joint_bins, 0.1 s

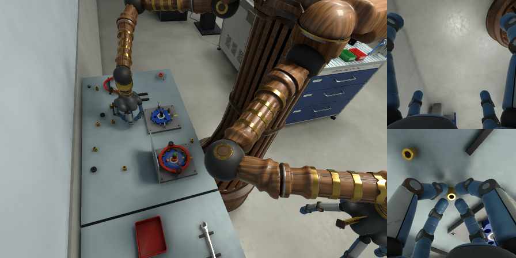R joints 48 83 -116 110 73 -69 -97, 596 -214 880, 0 0 -100, -96 28 0, 26, tips 0 -23 178, 23 0 179, 0 23 179, -23 0 179. L joints 16 75 82 127 -82 -106 -20, 211 687 1111, 0 0 -100, 50 -87 0, 195, tips 0 110 179, 110 0 179, 0 -110 179, -110 0 179. Torso joints 423. Base. Camera 744 600 1763, -37 -53 -77, -87 48 9

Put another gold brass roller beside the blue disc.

128 128 128 128 128 128 128 28 128 130 128 126 128 128 128 126 128 130 128 128 128 128 128 128 128 128 128 255 128 128 128 128 128 128 128 128 128 128 128 128 128 128 128 128
